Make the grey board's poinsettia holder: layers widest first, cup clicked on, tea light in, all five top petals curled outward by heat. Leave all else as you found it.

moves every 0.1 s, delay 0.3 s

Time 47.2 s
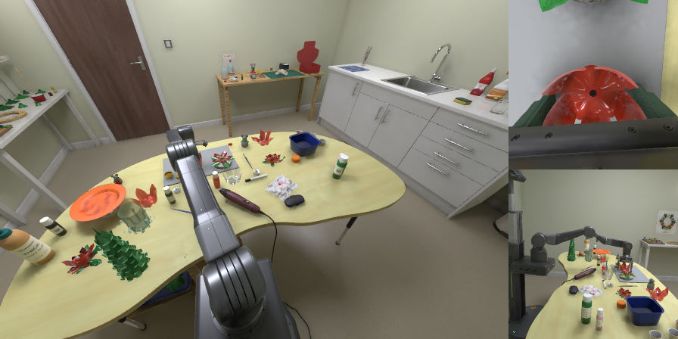C541 R407682462500600500530500404094e436598378

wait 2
R500499499500500500497
hold
R501499499
hold
R501499499500500500497
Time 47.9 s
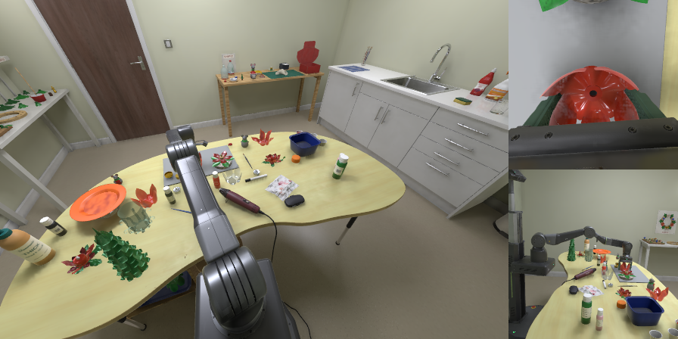C541 R407682462500600500530500404092e436598378

hold
R501499499500500500497
hold
hold
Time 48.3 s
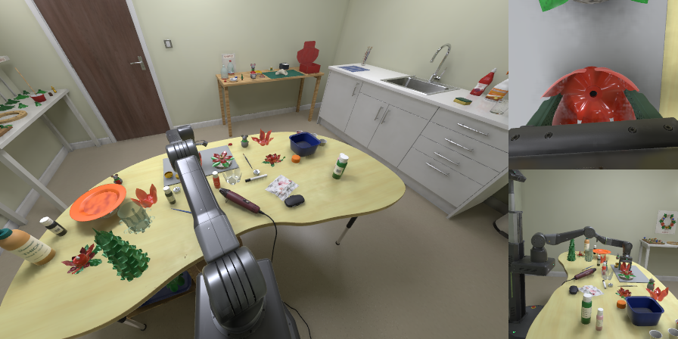C541 R407682462500600500530500404087e436598378

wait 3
R502488500500494500500
R504478500500488500500
R509473501501484500500
R513476502500482500500
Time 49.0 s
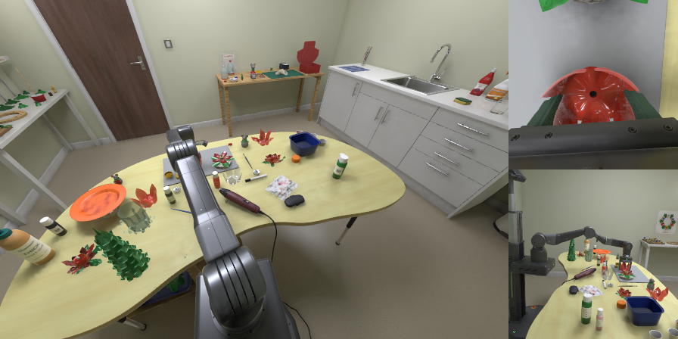C541 R407682462500600499531499405085e436597378

R516478503500481500500
R518480503500481501500
R520482503500481500500
R522484504500481500500
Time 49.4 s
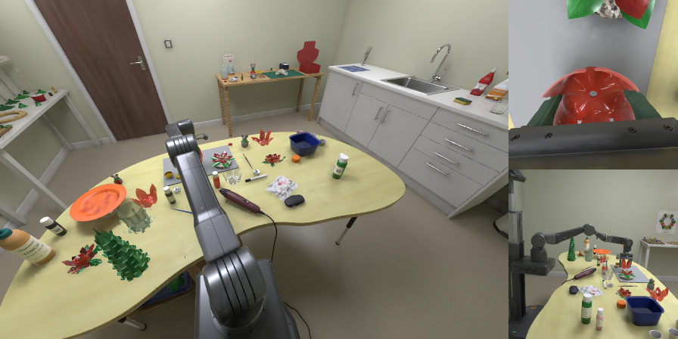C541 R411672464500600500553500415085e439590378

R523486504500481500500
R524486504500481500500
R524488505500481500500
R524489505500481500500
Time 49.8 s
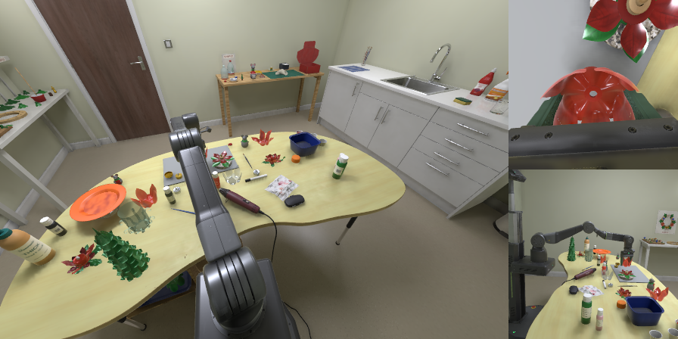C541 R419665465500600500575500434085e444584378

R525490505500481500500
R526492505500481500500
R526494505500481500500
R526496505500481500500
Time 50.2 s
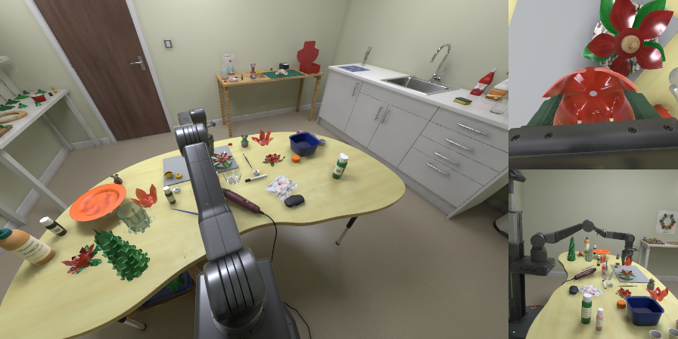C541 R429660468500600500591500458085e450581379

R525499505500481500500
R524503504500481500500
R519509503500483500500
R513513502501486500500
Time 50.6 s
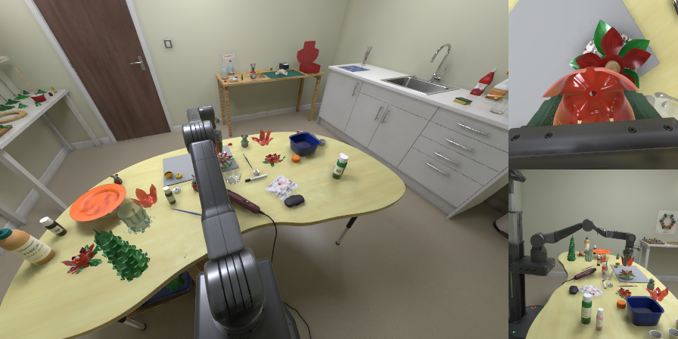C541 R440658471500600499599500485085e455581381

R506510500501492500500
R502503499
hold
hold
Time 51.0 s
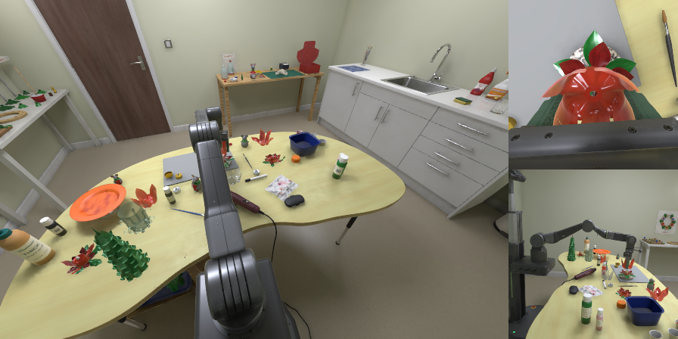C541 R447662472499600500600501508085e458582382

hold
hold
R499499499
hold
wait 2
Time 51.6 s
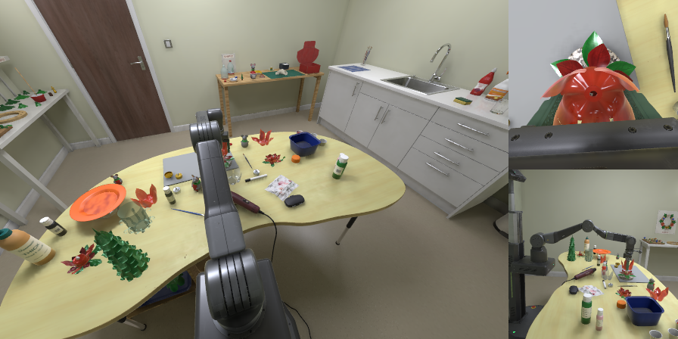C541 R447663472500600500600500509085e458582382

R500503499
R500506500
R500508500
R501509499
R501511499
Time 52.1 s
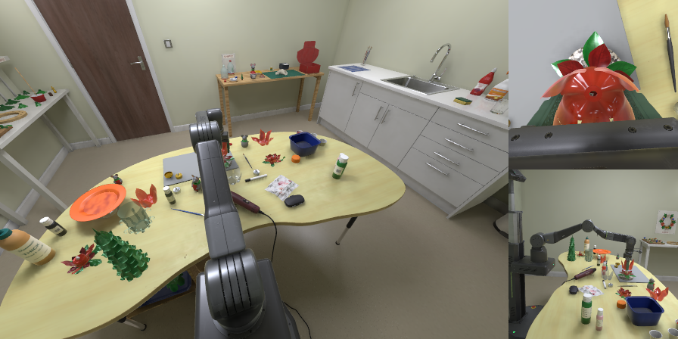C541 R447664472500600500600500509085e458583383

R500511499
R500508499
hold
hold
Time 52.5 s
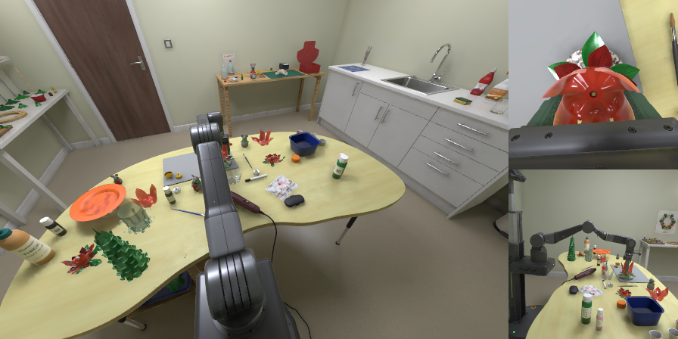C541 R447668472500600500600500509085e458585384

hold
R500499499500500500525
hold
hold
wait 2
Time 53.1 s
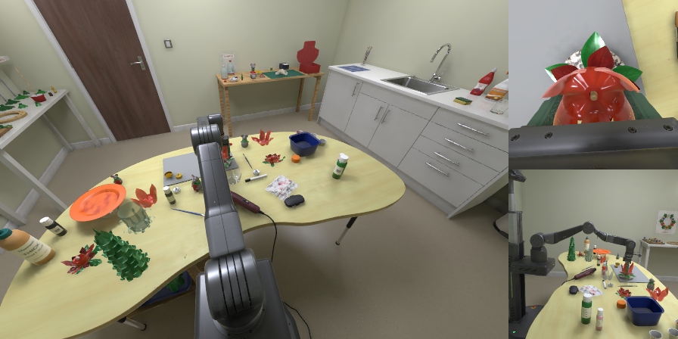C541 R447670472500600500600500509085e457585384

hold
hold
hold
R501484499
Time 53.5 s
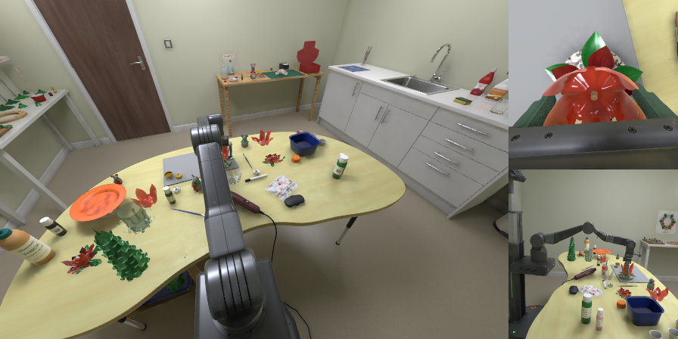C541 R447670472500600500600500509110e457585384

R501468499
R501456499
R499455499
R496463497500498500500
R489474494500496500460
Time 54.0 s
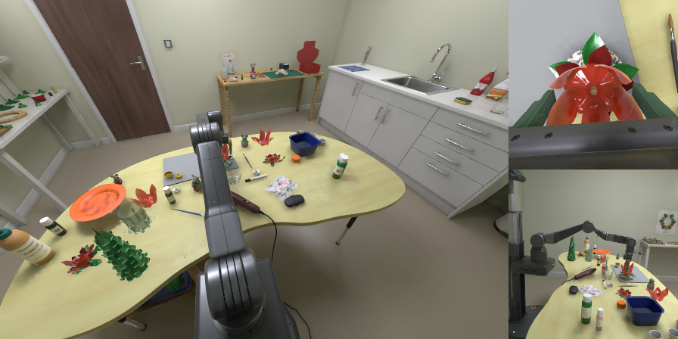C541 R447661472500600500600500509110e458581382

R476484489499493500460
R464489483500490500460
R456494479500489500500
R453497478500488500460
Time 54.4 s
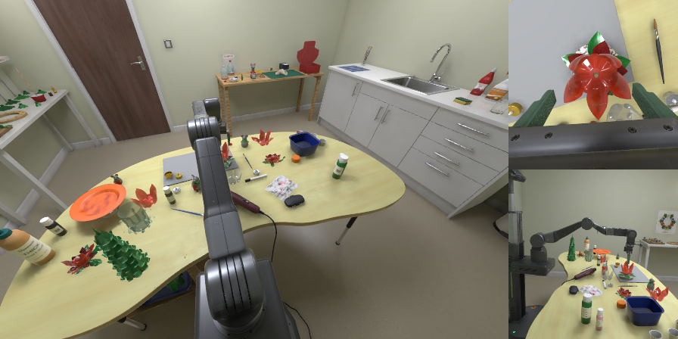C541 R444647471500600500599500513110e456576379

R452501478500488500480
R452503478500488500500
R452504478500488500500
R452506478500488500500
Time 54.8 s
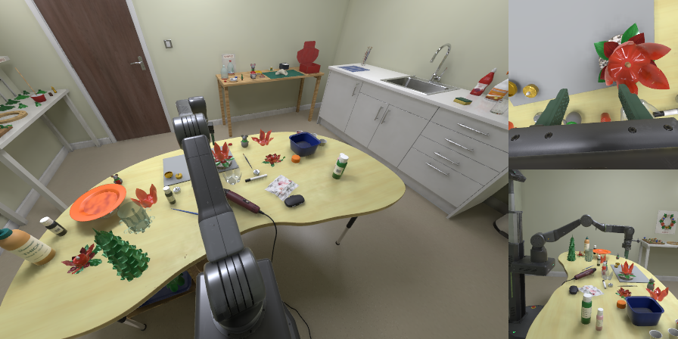C541 R425645463500600500596500529070e446571373

R453508478500488500500
R453510478500488501500
R454513479500488501500
R455516479500488500500
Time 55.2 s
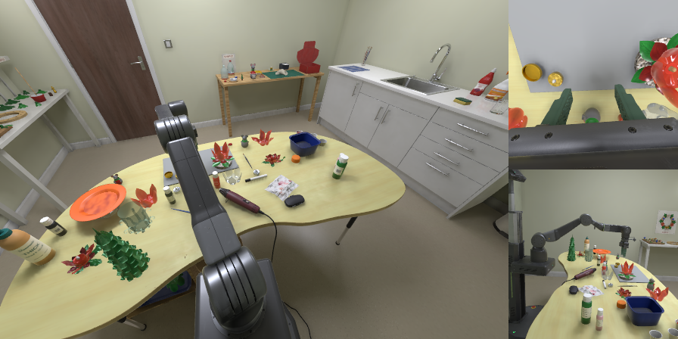C541 R404648453500600500589500546060e435572368

R458520480500488500500
R463524482500489501500
R474524488500491501500
R486521493500493500500
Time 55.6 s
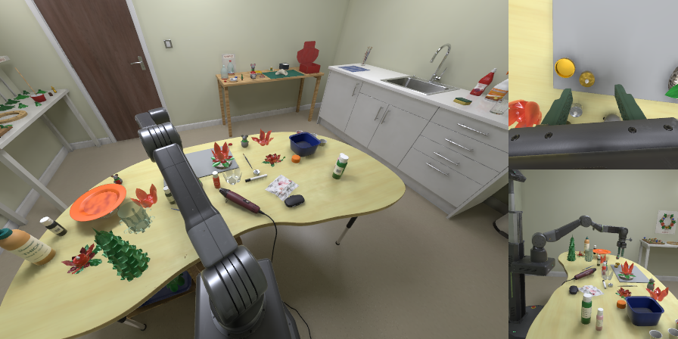C541 R384654445501600500579500561060e425579364

R495512496500496500500
R499503498
hold
hold
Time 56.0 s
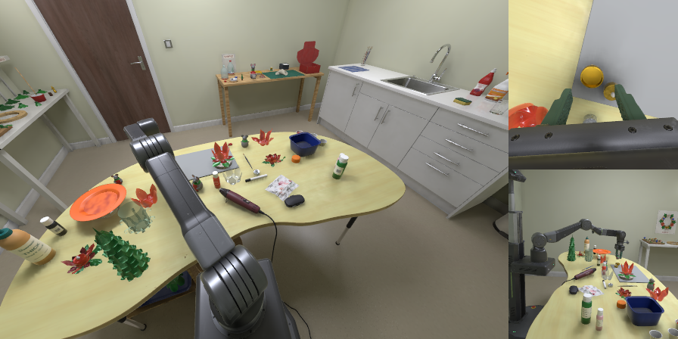C541 R374665440501600499571500571060e420585363

hold
hold
R503499500
hold
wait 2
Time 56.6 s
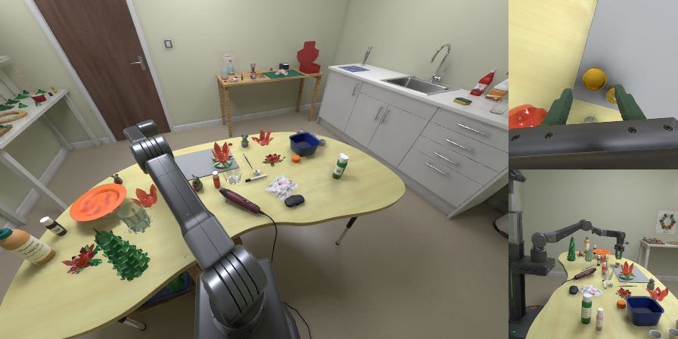C541 R374665440500600500570500571060e420585363

R501511499
R501523499
R501530499
R501527499501500501500
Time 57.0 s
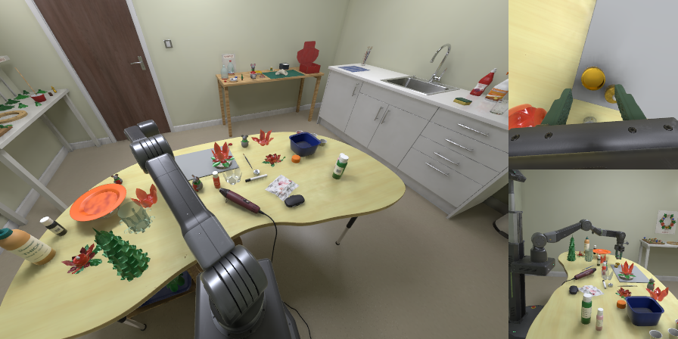C541 R374666440500600500570500571060e420585363

R501523499
R501515499
R501507499
hold
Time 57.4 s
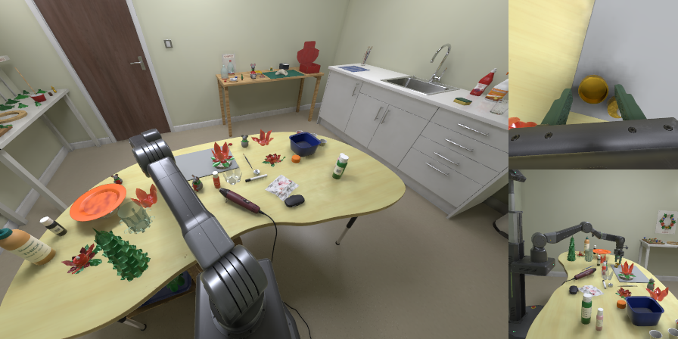C541 R374679440500600500570500571060e419591364

R501499500
R501499500500500500460
R501499499500500500460
R501499499500500500460
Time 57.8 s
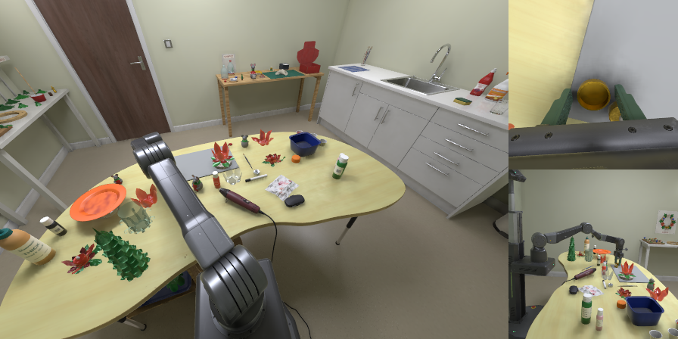C541 R374681440500600500570500571060e419592364

R501498499500500500460
R501499499500500500490
R501499499500500500490
R501499499500500500490
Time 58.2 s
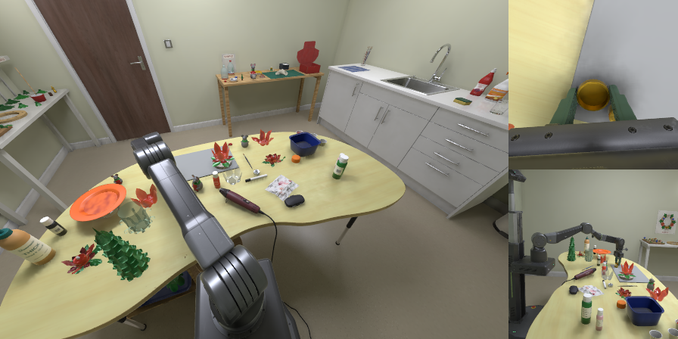C541 R374681440500600500570500571045e419592364

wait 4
R501485500
R502472500
R505467501500502500500
R511470503500504500500
R522471508500507500500
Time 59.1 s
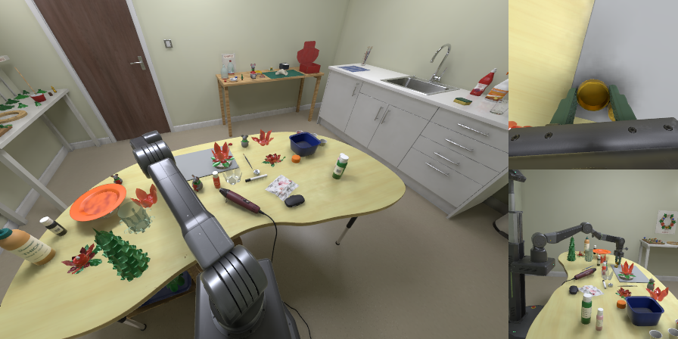C541 R374675440500600500570500571045e420589364

R532470513500510500500
R540472516500511500500
R542474517500511500500
R543476517500511500500
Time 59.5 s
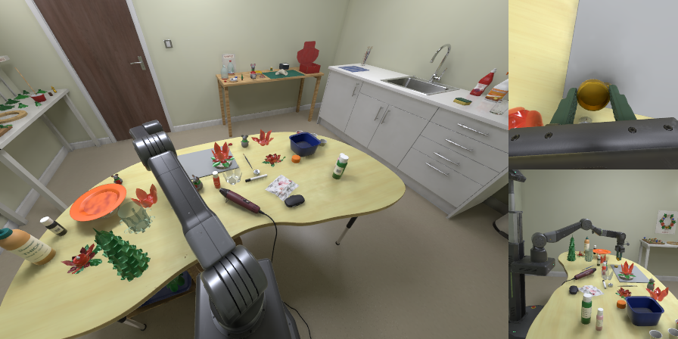C541 R382663444500600500577500563045e425580365

R544478518500511500500
R545480518500511500500
R545482518500511500500
R546484518500511500500
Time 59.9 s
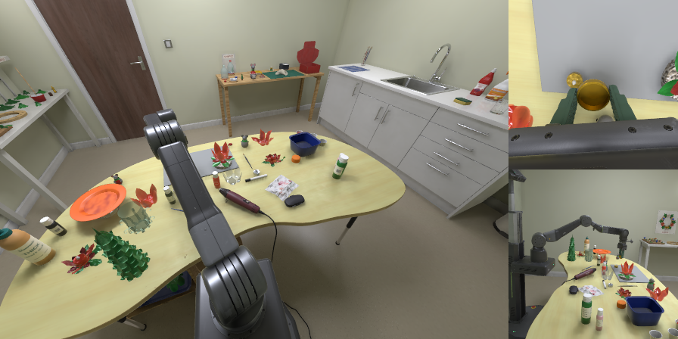C541 R400653452500600500587500550045e435573368

R546485519500511500500
R547487519500511500500
R547491519500511500500
R547496519500511500500
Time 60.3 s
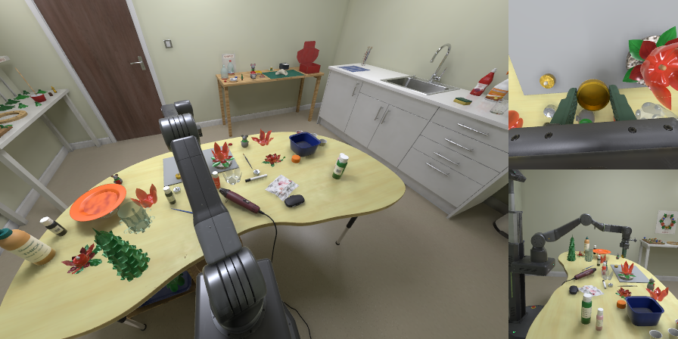C541 R420646460500600500594501535045e445571372

R545502518500511499500
R538511515500509499500
R528518511501508500500
R516525506501506500500
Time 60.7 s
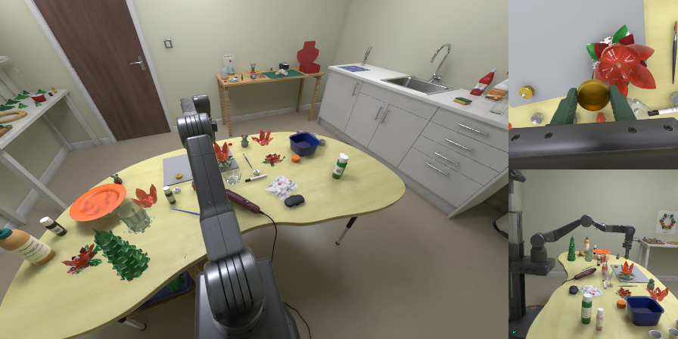C541 R439644469500600499598500519045e454574378

R507529502500504500500
R501529500500502500500
R500524499
R500512499
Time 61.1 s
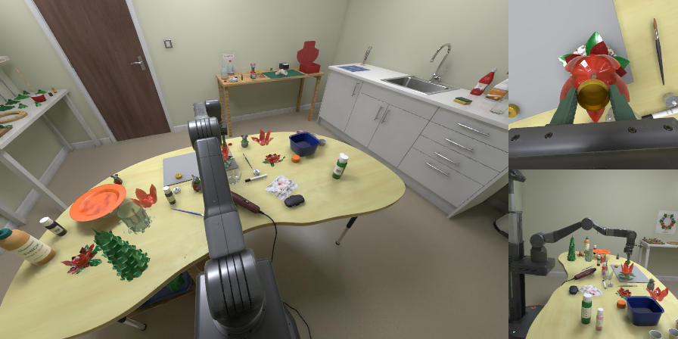C541 R447655472500600500600500510045e458579382

hold
hold
hold
hold
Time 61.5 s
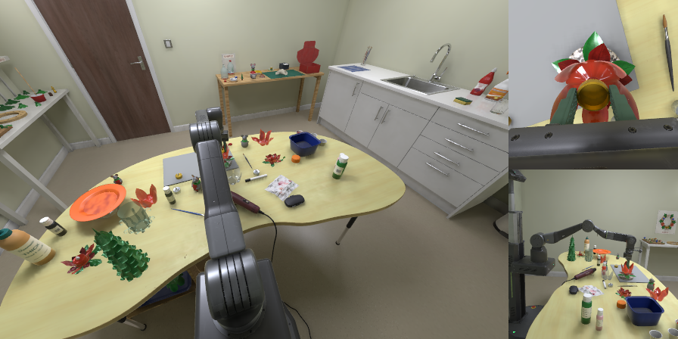C541 R447661472500600500600500509045e458581382

R500500499
R499500498
hold
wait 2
R501503500
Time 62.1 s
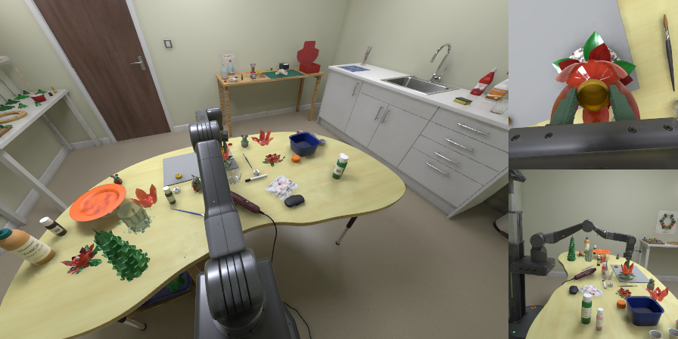C541 R447661472500600500600500509045e458581382

R502507500
R502510499
R501509499
R500505499
hold
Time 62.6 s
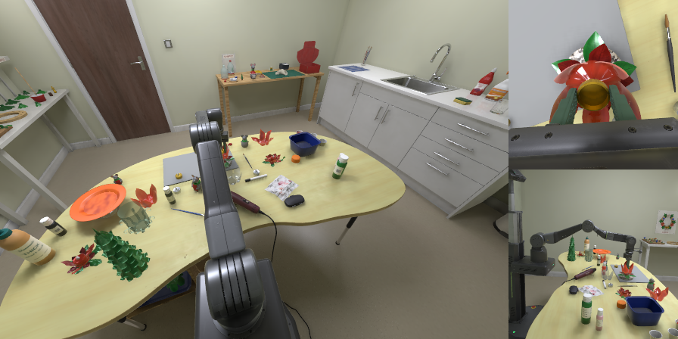C541 R447664472500600500600500509045e458583383

hold
R501502499
R501505499
R501507499
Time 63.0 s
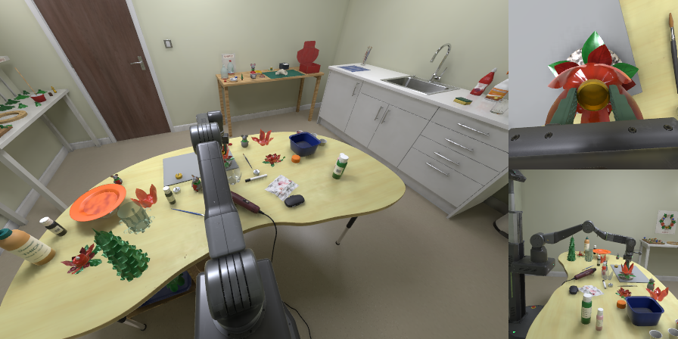C541 R447666472500600500600500509045e458583383

R501510499
R500513499
R500516499
hold
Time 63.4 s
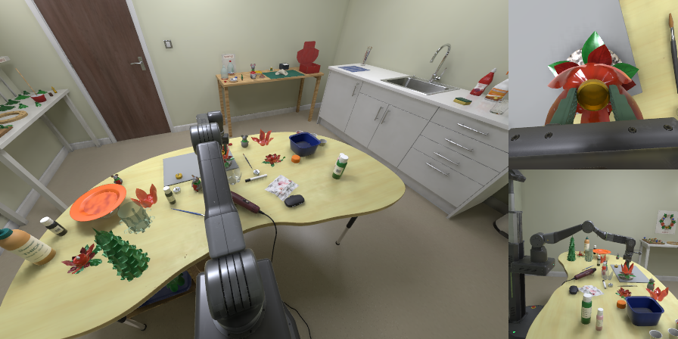C541 R447666473500600500600500509045e458584384

hold
R500510499
R500506499
R500501499
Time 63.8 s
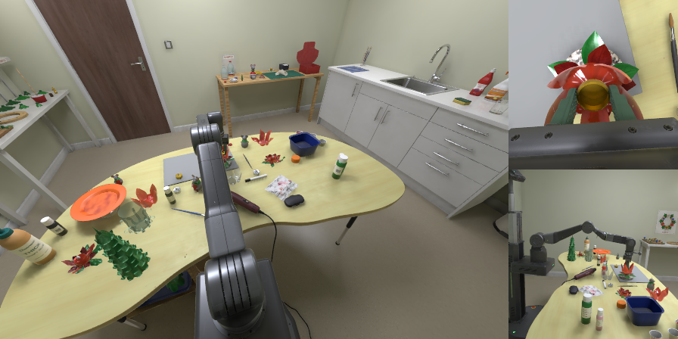C541 R447666473500600500600500509045e457585385

R501497499
hold
R500496499
hold
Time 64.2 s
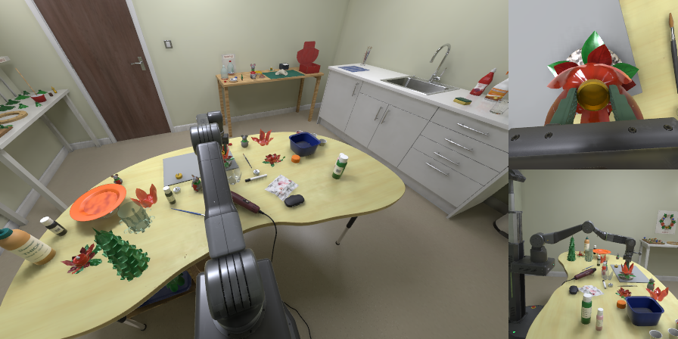C541 R447666472500600500600500509045e458584383

hold
R501497499500500500511
hold
hold
hold
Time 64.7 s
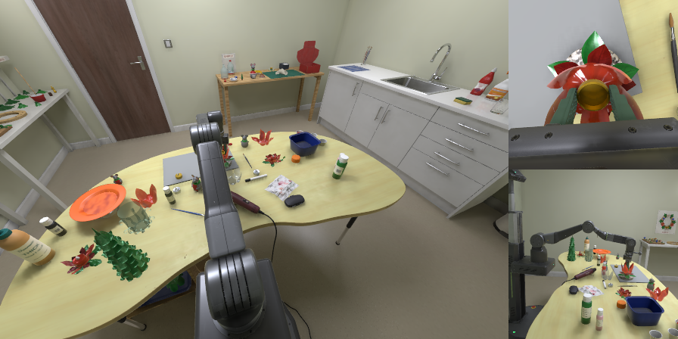C541 R447666472500600500600500509045e458584383

hold
hold
R500500499
hold
hold
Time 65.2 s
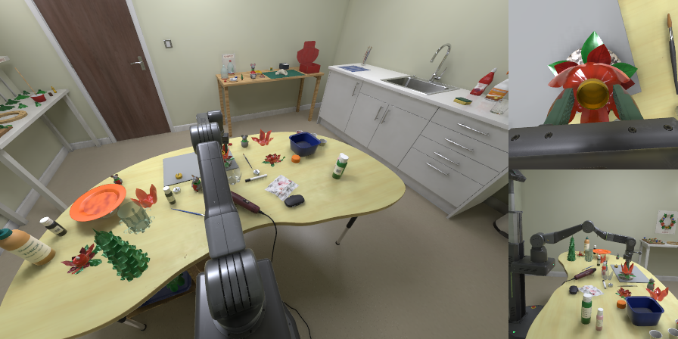C541 R447665472500600500600500509056e458583383

hold
R500486499
R500471499
R499458498
R496456496500500500494
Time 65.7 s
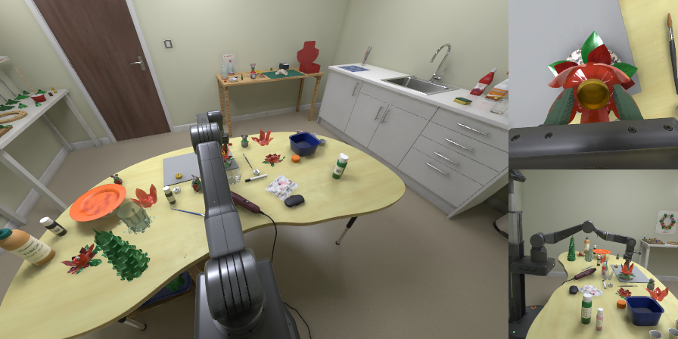C541 R447664472500600499600500509056e458583383

R489458493
R481467488
R471477483
R463487478
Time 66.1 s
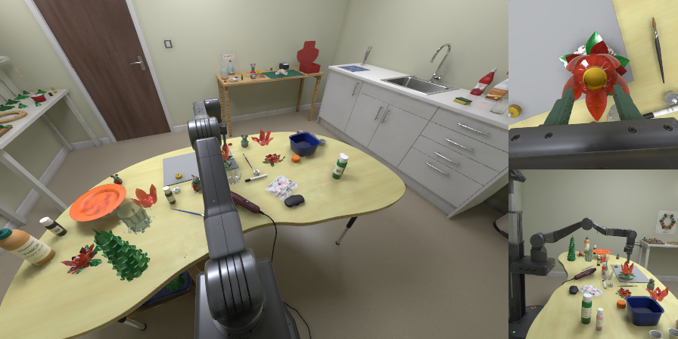C541 R445646471500600500600500509056e457576380

R458497476
R457504476
R457510476
R458514476
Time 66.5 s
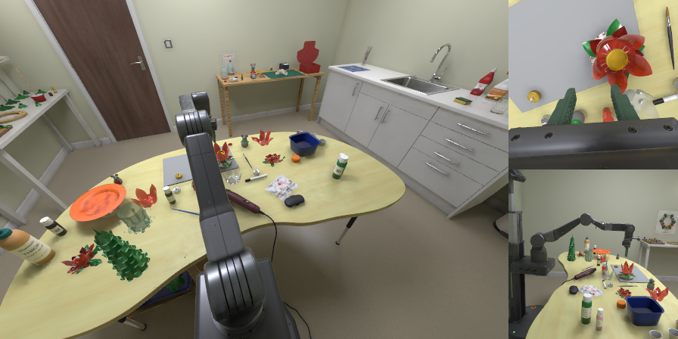C541 R430640463500600500600500509050e450568373

R459518476
R460520477
R462522478
R463524478
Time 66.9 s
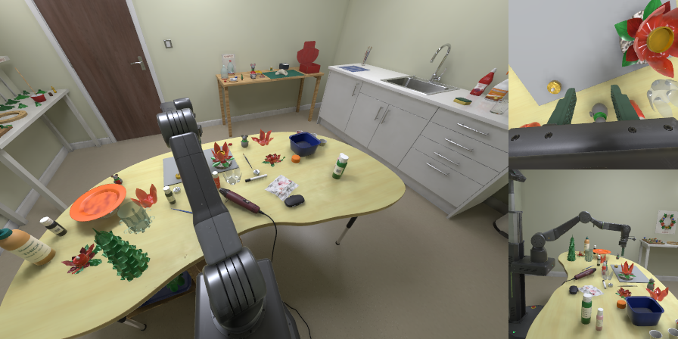C541 R412646453500600500600500509050e441566368

R464527479
R467529481
R477527486
R487522491
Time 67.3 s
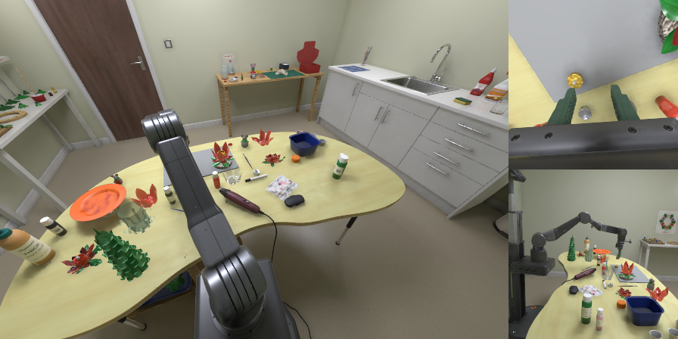C541 R395657444500600500600500509050e432569364

R495511496
hold
R501499500
hold
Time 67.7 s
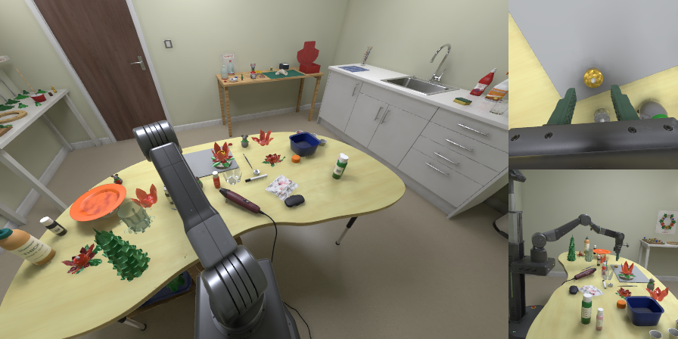C541 R388666440500600500600500509050e428573363

hold
hold
R502498499
R502498500
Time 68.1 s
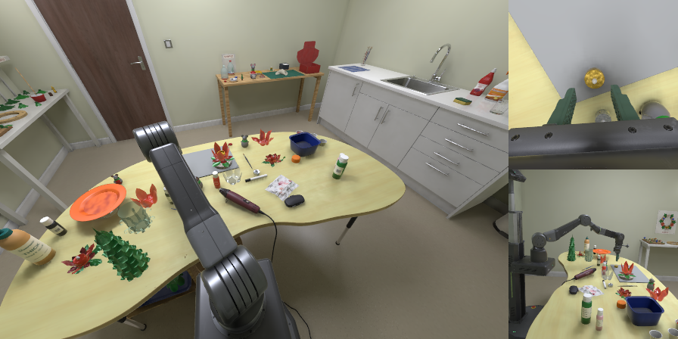C541 R388667440500600500600500509050e427574363

hold
hold
hold
R502510499
R502522499
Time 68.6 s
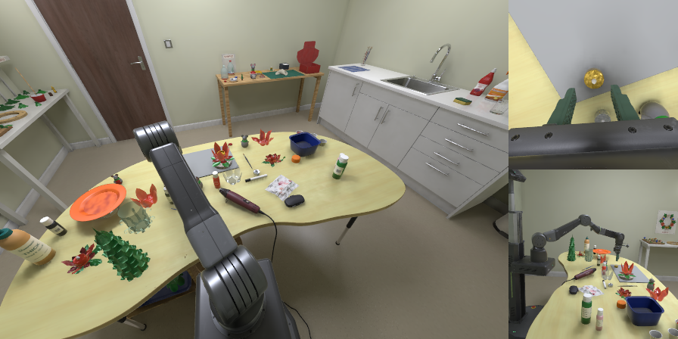C541 R388666440500600500600500509050e428574363

R502527499
R501525499
R501519499
R501514499
R501507499
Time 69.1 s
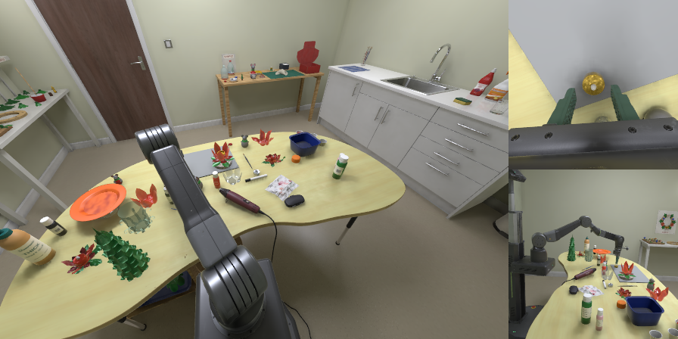C541 R389675440500600500600500509050e426579365

hold
hold
R501499499501500500497
hold
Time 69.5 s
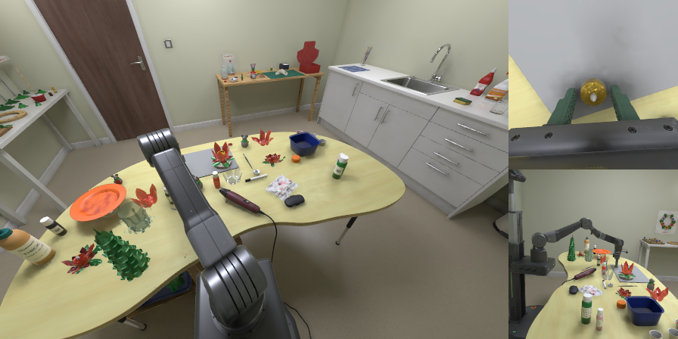C541 R389681440500600500600500509050e426581365

hold
hold
hold
R501498500500500500497
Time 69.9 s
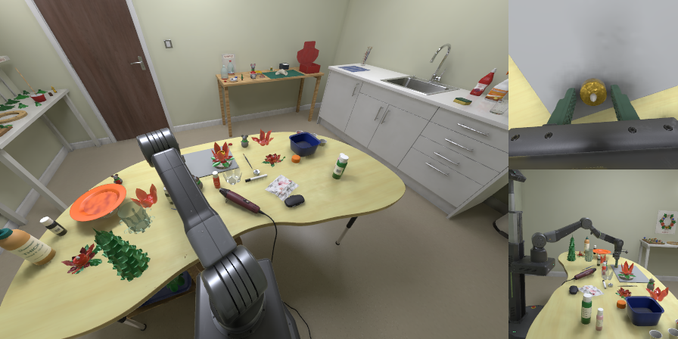C541 R389681440500600500600500509050e426580365

hold
R501499499500500500497
hold
R501499499500500501497
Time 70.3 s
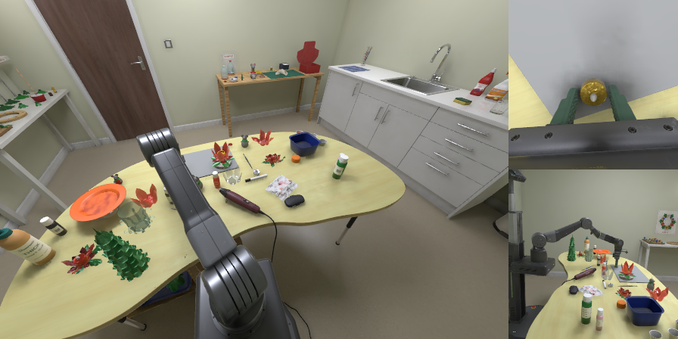C541 R389681440500600500600500509044e426580365

hold
R501499500500500500497
hold
R501499499500500500497
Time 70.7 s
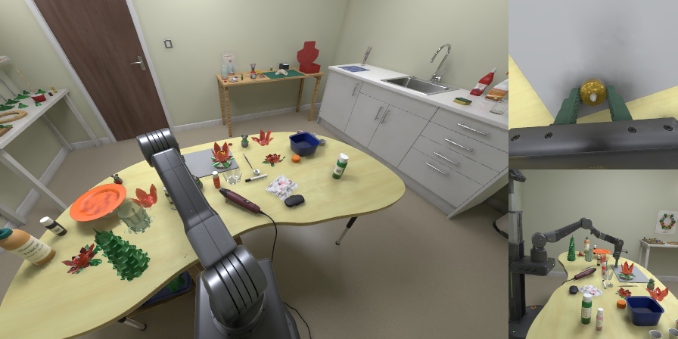C541 R389681440500600500600500509038e426580365

hold
R501499499500500500497
hold
hold
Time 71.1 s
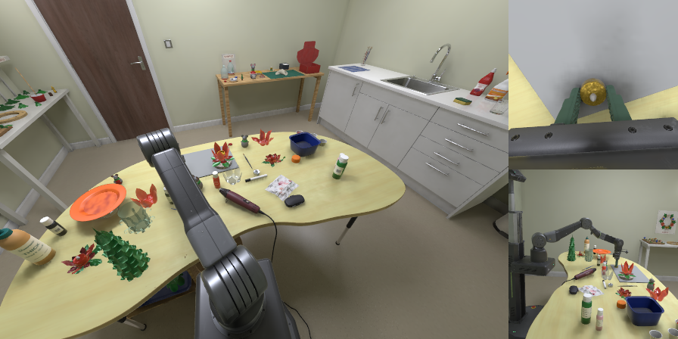C541 R389681440500600500600500509036e426580365

R504486501
R508473503
R517463508
R526462512
R532463516
R535466518
